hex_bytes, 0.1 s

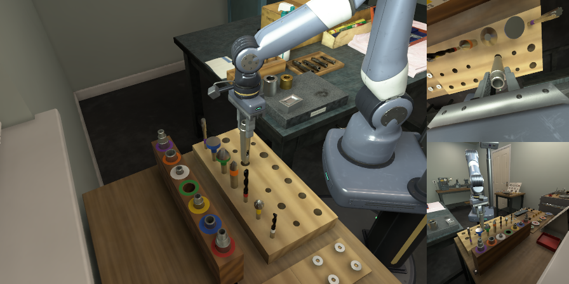R 57 537 640, -1 100 0, -45 0 89, 32. Base. Camera 1506, -4 67 74, 100 6 0

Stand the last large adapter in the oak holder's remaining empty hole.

8477EC6DB800800800CF4800800800
